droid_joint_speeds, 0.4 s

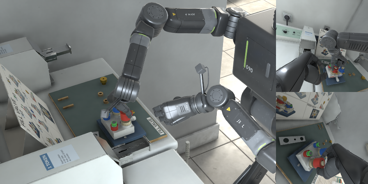R joints 104 13 -120 71 94 -108 117, 494 -189 115, -38 -8 -92, 25 -97 -2, 19, tips 14 23 124, 15 68 126, 6 45 62, -10 43 56, -22 42 51. L joints 68 37 -69 127 36 -60 116, 430 -41 214, 7 -82 -58, -100 -8 0, 6, tips 15 -31 124, 15 -63 126, 6 -43 74, -10 -40 66, -21 -39 59. Torso joints 374. Base. Camera 1008 991 1141, -35 -73 -59, -89 46 -3

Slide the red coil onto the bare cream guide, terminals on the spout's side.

[-0.04, 0.00, 0.00, -0.01, -0.02, 0.02, 0.01, 0.96, 0.000, 0.000, 0.000, 0.000, 0.000, 0.000, 0.000, 0.000, 0.000, 0.000, 0.000, 0.000, 0.000, 0.000, 0.000, 0.00, 0.00, 0.00, 0.00, 0.00, 0.00, 0.00, 0.93, 0.000, 0.000, 0.000, 0.000, 0.000, 0.000, 0.000, 0.000, 0.000, 0.000, 0.000, 0.000, 0.000, 0.000, 0.000, 0.000, 0.000, 0.000, 0.000]
